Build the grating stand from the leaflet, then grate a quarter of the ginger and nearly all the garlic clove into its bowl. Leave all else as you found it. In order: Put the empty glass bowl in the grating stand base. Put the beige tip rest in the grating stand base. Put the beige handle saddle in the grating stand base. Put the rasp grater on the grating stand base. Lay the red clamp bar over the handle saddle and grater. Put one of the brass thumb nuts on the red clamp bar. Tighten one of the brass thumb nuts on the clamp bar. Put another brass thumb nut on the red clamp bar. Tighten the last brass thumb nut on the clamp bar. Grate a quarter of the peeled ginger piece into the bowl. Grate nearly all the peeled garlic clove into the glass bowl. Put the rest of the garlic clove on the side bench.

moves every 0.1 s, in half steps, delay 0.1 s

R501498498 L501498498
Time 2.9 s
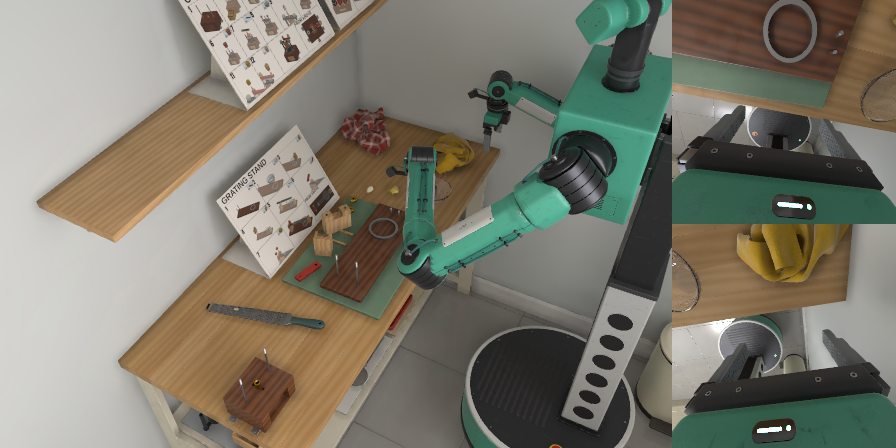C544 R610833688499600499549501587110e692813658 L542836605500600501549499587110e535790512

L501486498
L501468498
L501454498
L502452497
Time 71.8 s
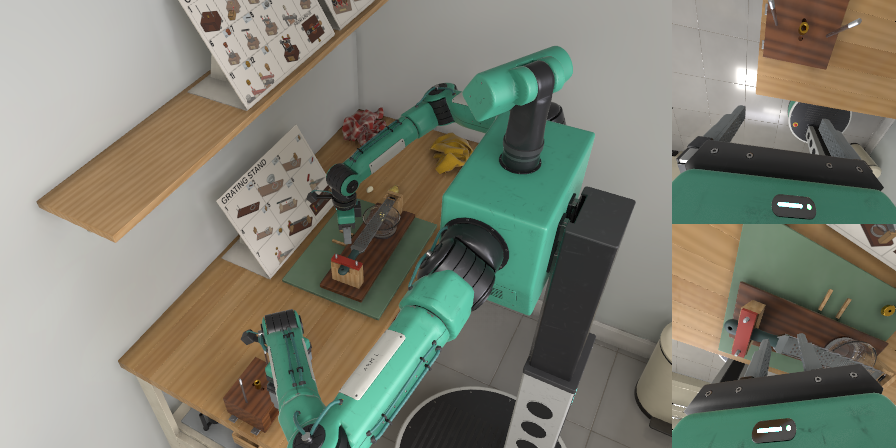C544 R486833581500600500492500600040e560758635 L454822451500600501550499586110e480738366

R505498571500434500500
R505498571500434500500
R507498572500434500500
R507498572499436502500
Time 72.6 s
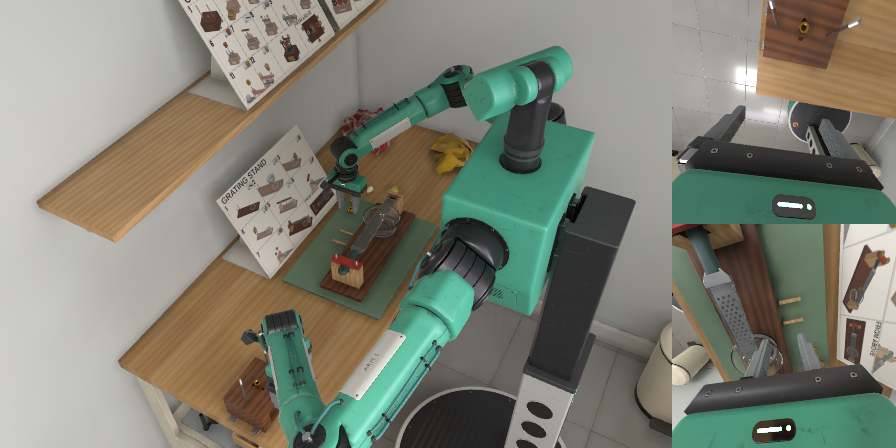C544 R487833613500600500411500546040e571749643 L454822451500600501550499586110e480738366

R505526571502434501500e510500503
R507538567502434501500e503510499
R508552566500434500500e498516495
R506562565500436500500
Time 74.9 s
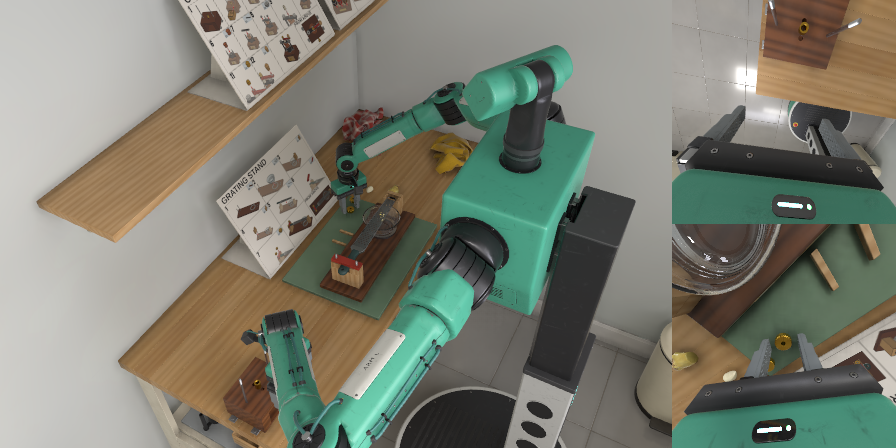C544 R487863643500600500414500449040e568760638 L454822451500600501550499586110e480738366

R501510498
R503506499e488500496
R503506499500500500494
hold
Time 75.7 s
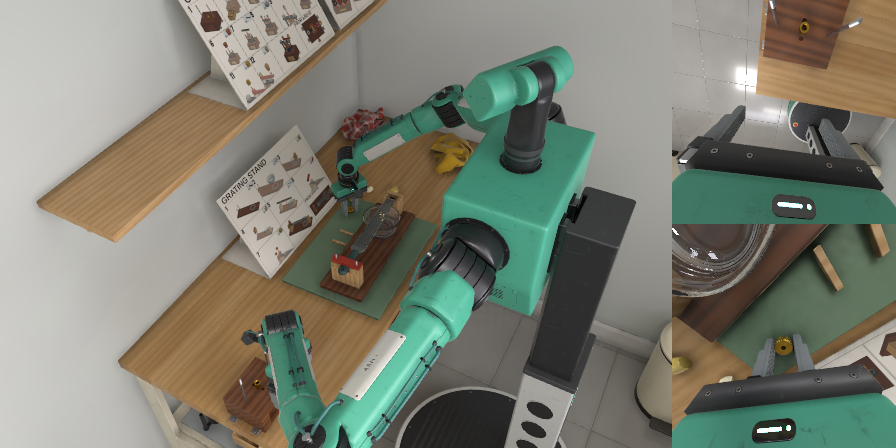C544 R487866643499600500414499449027e567761637 L454822451500600501550499586110e480738366

R503506499500500500494
hold
R504506500500500500494
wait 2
R503484499
R502458496
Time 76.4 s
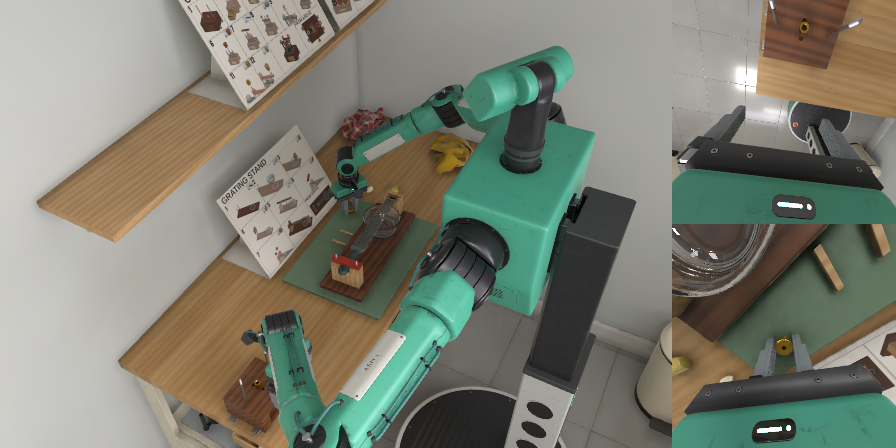C544 R487866643499600500414499449025e567761637 L454822451500600501550499586110e480738366

R498422478500494500500
R496400457500490500500
R495390443500486500500e507442522
R492390434498484499500
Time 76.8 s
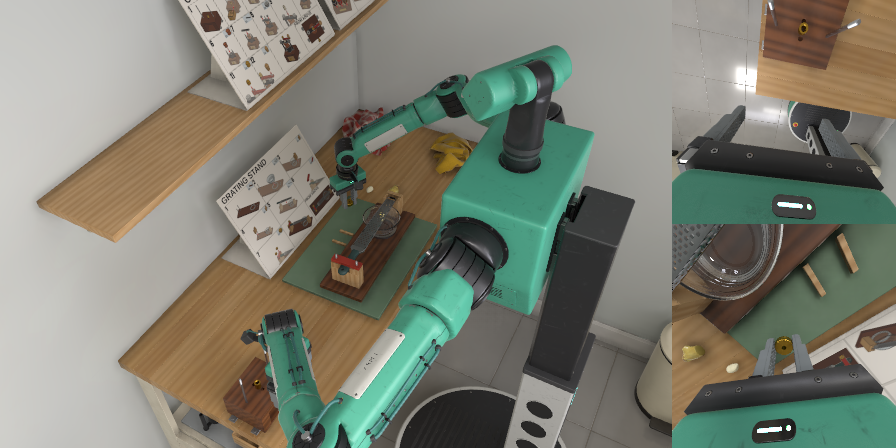C544 R487852638499600500416500446025e571754641 L454822452500600501550499586110e480738366

R490402426498484499500
R489418419498482499500
R488442405498480499500
R485462392500478500500e456486485
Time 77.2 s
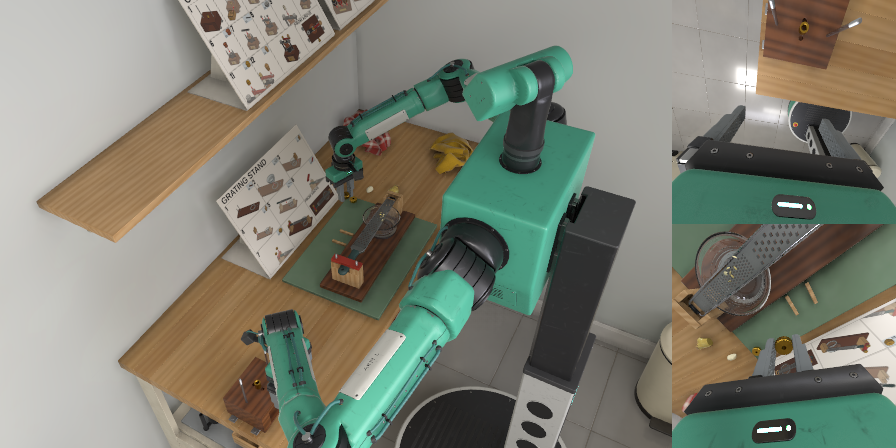C544 R485832623499600500423500436025e571744644 L454822451500600501550499586110e480738366

R484482382500476500500
R484494378500474500500
R485504376498474499500
R484510378498476499500
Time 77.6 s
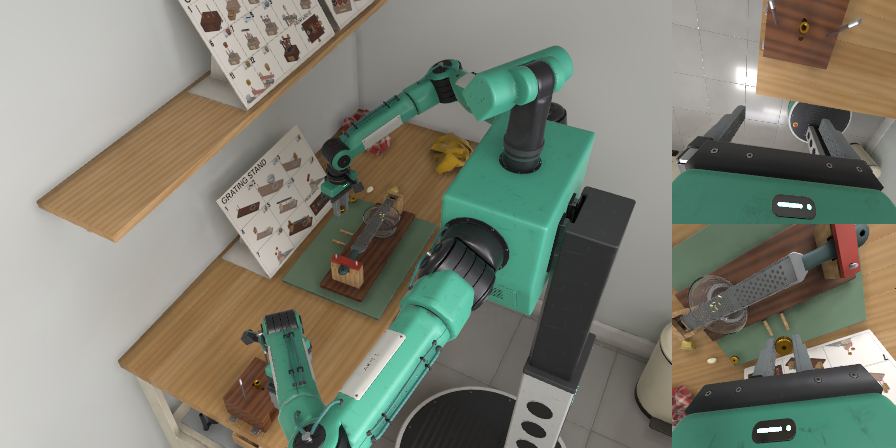C544 R481828599500600500436500424025e561743640 L454822451500600501550499586110e480738366

R484520382499478502500e431522451
R487526393499478502500e435518452
R492520421499484502500e453518461
R496514452500490500500
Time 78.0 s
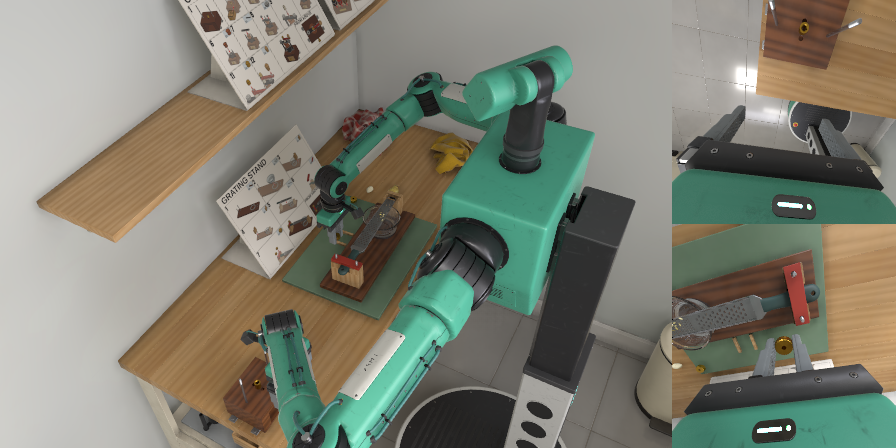C544 R478832574500600500449500414025e547747631 L454822451500600501550499586110e480738366

R500506479
R502502492
hold
hold
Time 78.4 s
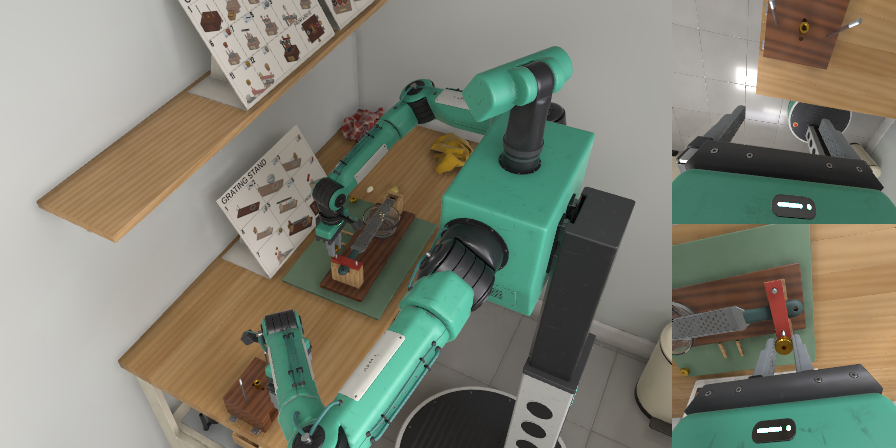C544 R477834568500600500453500412025e544749627 L454822451500600501550499586110e480738366

hold
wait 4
R507502499
R509508496
R508510498
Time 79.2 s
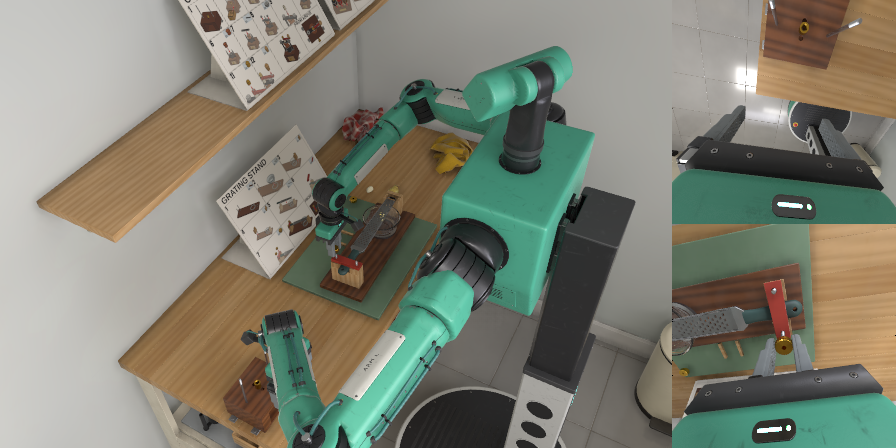C544 R477834567500600500453500412025e544749627 L454822451500600501550499586110e480738366

R504508500
R504508502
R504508500
R503508499
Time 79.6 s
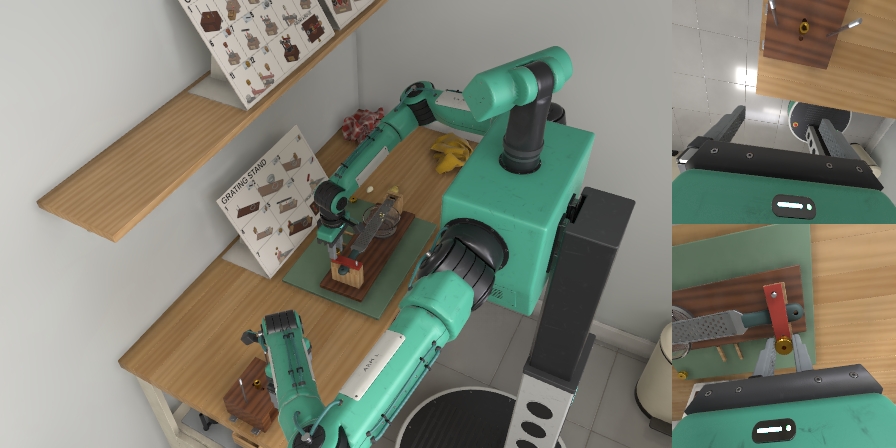C544 R478836567500600500453500412025e544751627 L454822451500600501550499586110e480738366

R503508499
hold
hold
hold
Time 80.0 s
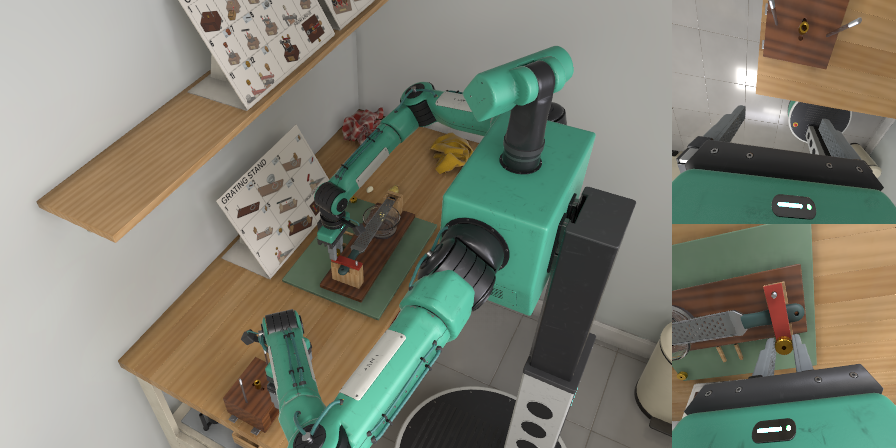C544 R478838567500600500453500412025e544751626 L454822451500600501550499586110e480738366

R503500499
hold
R503504499
R503508499
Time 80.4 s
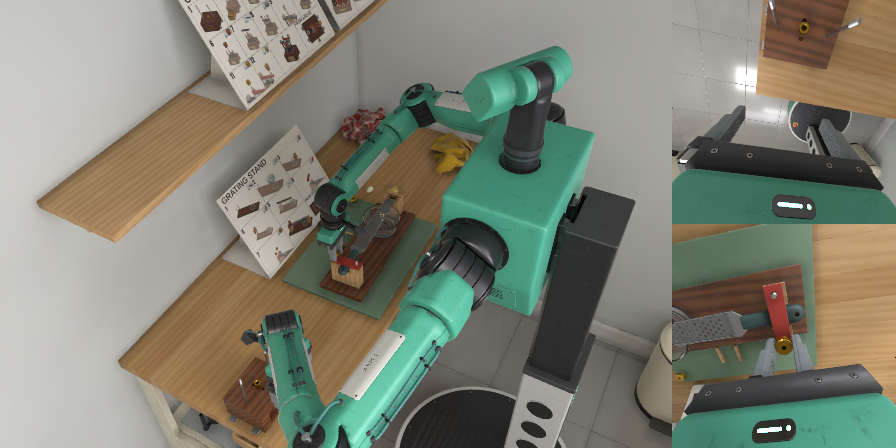C544 R478838567500600500453500412025e544752626 L454822451500600501550499586110e480738366

R503506499
hold
hold
R504502497500542500500
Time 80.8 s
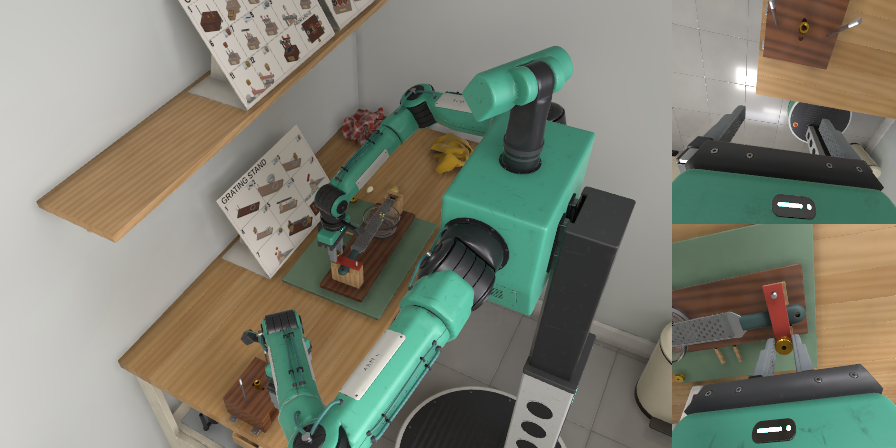C544 R478839567500600500453500412025e544752626 L454822451500600501550499586110e480738366

R504502497499586502500
R503502499499606502500e508522498
R503502499500606500500
R503502499500608500500
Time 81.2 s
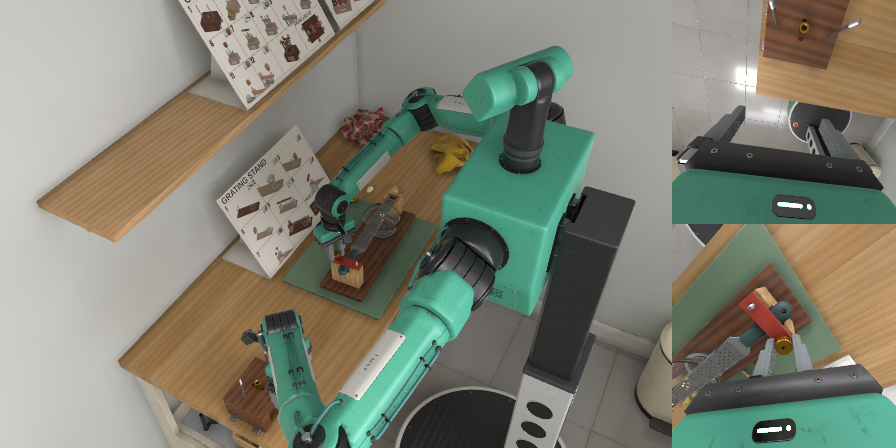C544 R478839567499600500412500452025e545755626 L454822451500600501550499586110e480738366

R503502499500608500500
R503502499500608500500e509524496
R504502497500608500500
R504502497500606500500
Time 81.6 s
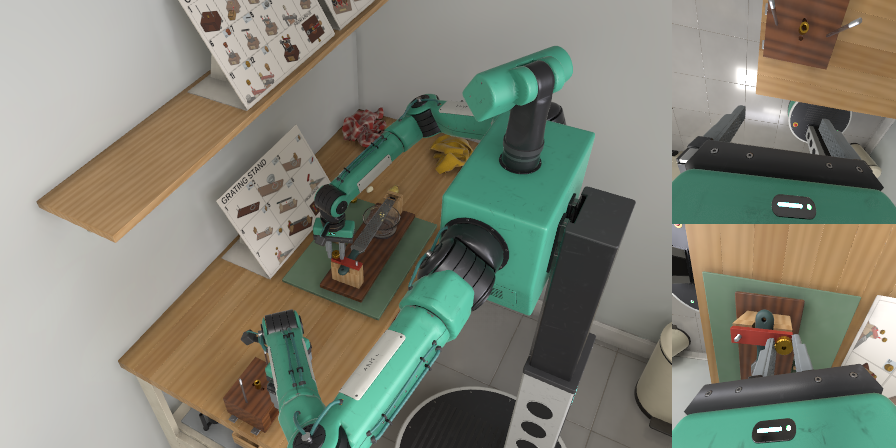C544 R478839567500600500404500528025e547760626 L454822451500600501550499586110e480738366

R504502497499606502500
R504500497499608502500e513528493
R504500497500608500500
R504500497500608500500
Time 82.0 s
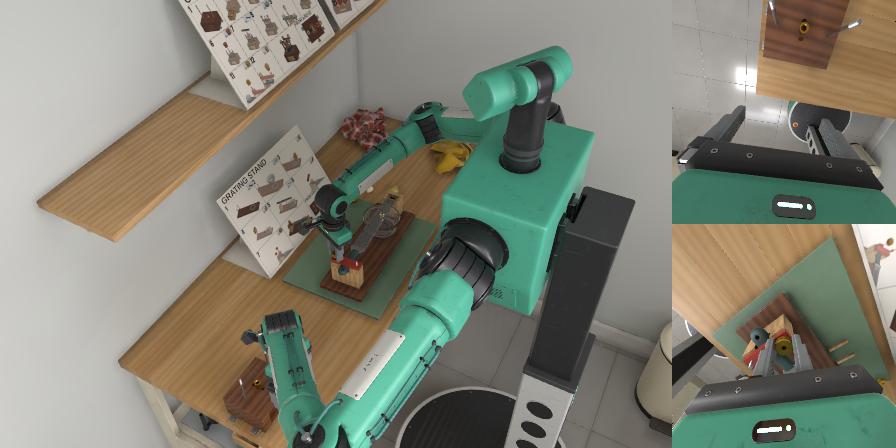C544 R477839567499600500442499582025e550766625 L454822451500600501550499586110e480738366

R504500497499608502500e512530491
R504500497499606502500
R504500497499608502500
R504500497500608500500e512532486
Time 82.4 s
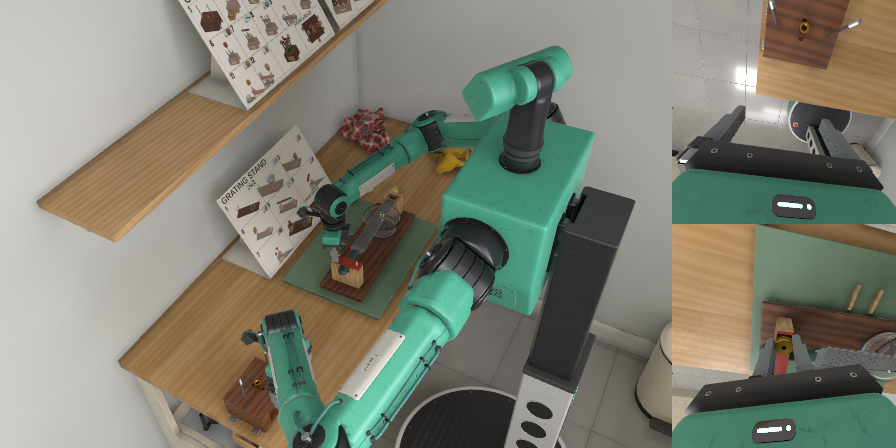C544 R477839567500600500525500597025e553772623 L454822451500600501550499586110e480738366

R504500497500608500500
R504500497499606502500
R504500497499606502500e511532483
R504500497500608500500
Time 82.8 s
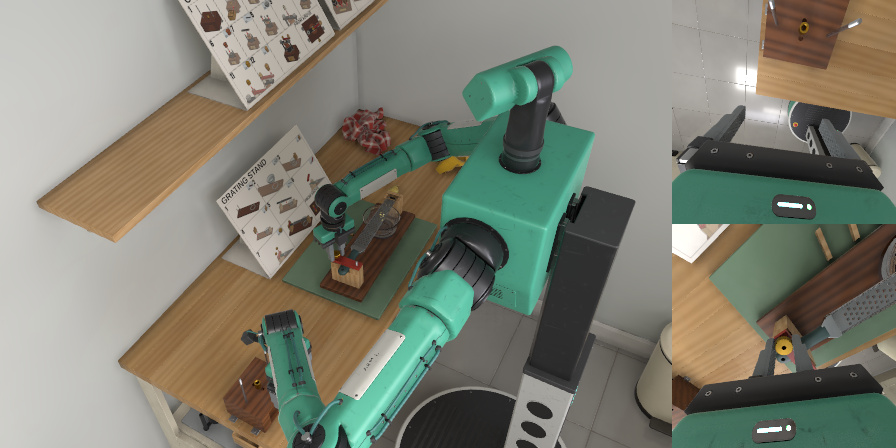C544 R477839567499600500586500551025e556779620 L454822451500600501550499586110e480738366

R504500497500608500500
R504500497499608502500e512534477
R504500497499600502500
R504500497500564500500
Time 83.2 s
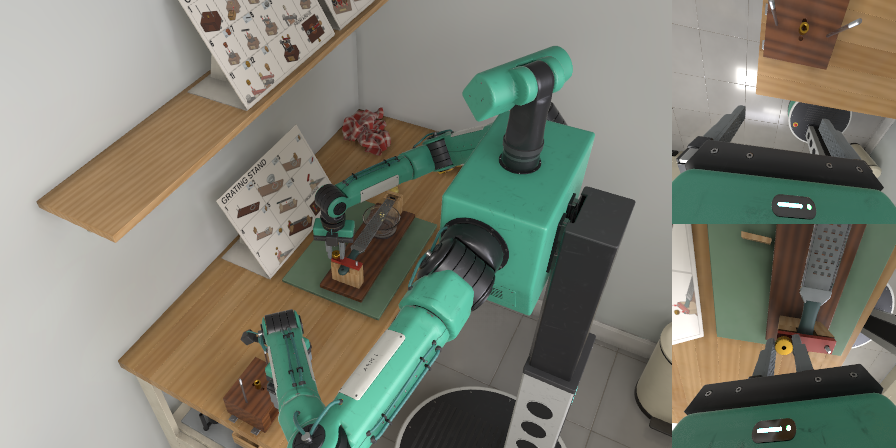C544 R477839567500600500597500476025e558785616 L454822451500600501550499586110e480738366

hold
hold
hold
R504500497500502500510
hold
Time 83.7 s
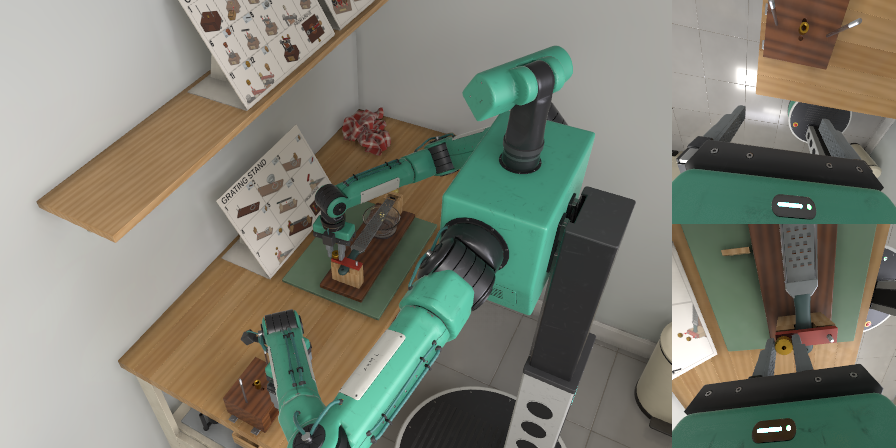C544 R477839567500600500591500458025e559788614 L454822451500600501550499586110e480738366

hold
hold
hold
hold
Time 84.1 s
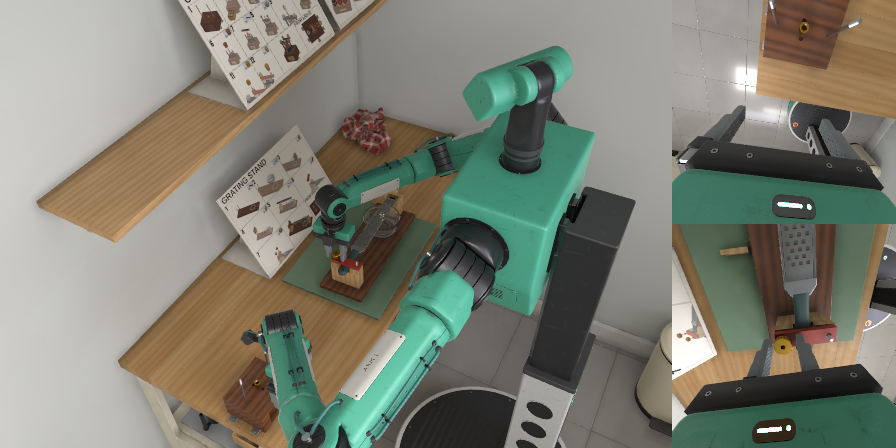C544 R478839567500600500591500458035e559788614 L454822451500600501550499586110e480738366

R504500502499476502500
R504500502500434500500
R502498501498404499500e483464523
R502496501498394499500
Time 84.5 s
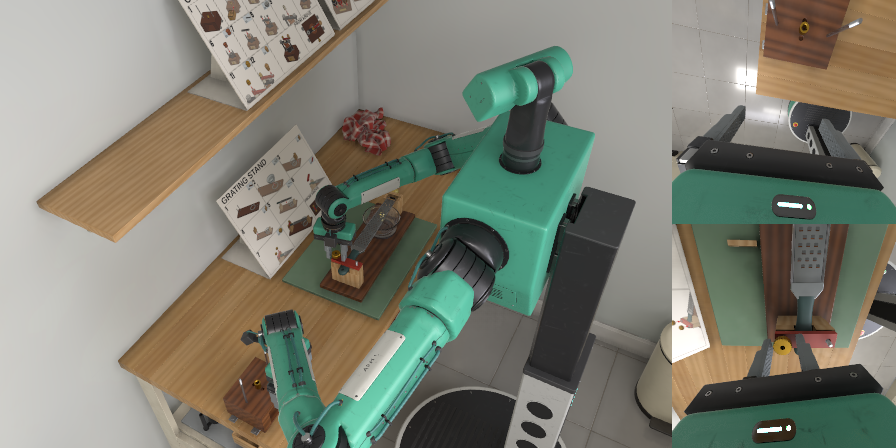C544 R478840567499600500598501478035e559787615 L454822451500600501550499586110e480738366

R502496501500392500500
R503498499500390500500
R504498502498390499500e484464517
R504498502498392499500
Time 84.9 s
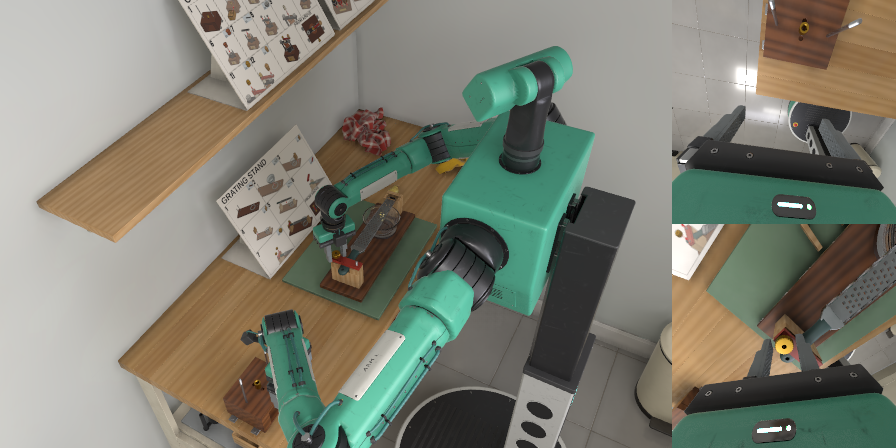C544 R478840567500600500584500554035e556779619 L454822451500600501550499586110e480738366

R504498502500394500500
R503498499500392500500e484468512
R502498501498390499500
R502498501498392499500
